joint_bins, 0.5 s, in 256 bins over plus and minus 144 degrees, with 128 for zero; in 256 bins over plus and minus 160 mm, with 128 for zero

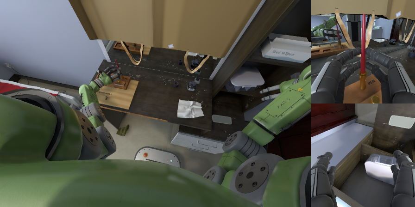R joints 32 -7 72 69 129 125 -1, 512 -503 295, 39 -39 -84, -11 88 -46, 126, tips 18 -74 147, 18 74 147, -18 74 147, -18 -74 147. L joints 46 9 43 16 121 -91 4, 612 394 131, 87 -50 -3, -50 -87 -1, 5, tips 19 10 146, 18 -10 146, -18 -11 148, -18 11 147. Torso joints 703. Base. Camera 94 14 769, 44 10 -89, 22 -98 0

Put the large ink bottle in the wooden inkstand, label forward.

128 128 128 128 128 128 128 255 128 128 128 128 128 128 128 128 128 128 128 128 128 128 128 128 128 128 128 70 127 136 129 128 116 130 128 115 130 128 141 130 128 128 128 128
